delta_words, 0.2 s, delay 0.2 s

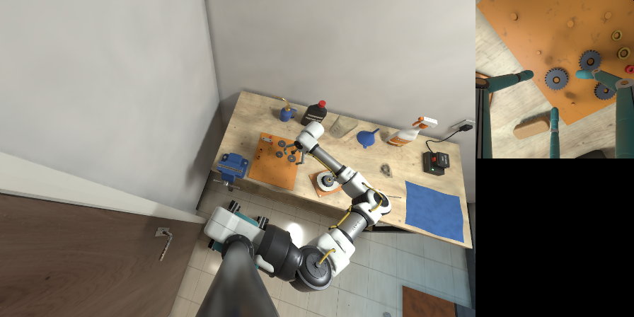R 340 1032 415, 0 100 -1, -17 1 98, 85, tips 0 -49 199, 42 24 200, -42 24 199. Base. Camera 1096, 0 93 36, 100 0 0

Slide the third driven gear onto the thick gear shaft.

R left 3 down 24 away 1 tipaway 1 ccw 1 open 1t500500500i499500500m500500500 B500500500
